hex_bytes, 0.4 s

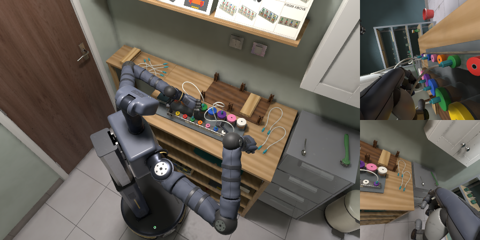R 259 977 522, 0 100 0, 86 0 51, 15, tips 17 26 106, 17 68 107, 6 44 74, -10 41 66, -21 39 59. L 97 1200 974, 72 55 41, -51 2 86, 15, tips 17 -26 106, 17 -68 108, 6 -44 74, -10 -40 66, -21 -39 59. Base. Camera 2204, -2 81 58, 100 3 0

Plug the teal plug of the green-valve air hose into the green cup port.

800800800800800800D6D8008008008008008008008008008008008008008008004DD9D081651CC4D533D808008008008008008008008008008008008007FB80380C800800800
